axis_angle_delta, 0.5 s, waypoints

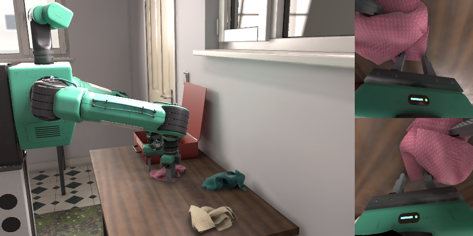R 541 -45 15, 0 0 -100, 60 80 0, 48. L 505 89 14, 0 0 -100, -96 29 0, 46. Base. Camera 130 -1332 618, 32 92 -23, 94 -33 -2

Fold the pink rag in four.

right position: 0.0 0.1 -0.2; rotation: 0.83 -0.55 0.01 2.0; gripper: 3.8
left position: 0.0 0.1 -0.2; rotation: -0.15 0.98 -0.14 0.1; gripper: 3.4
base: 0.0 0.0 0.0
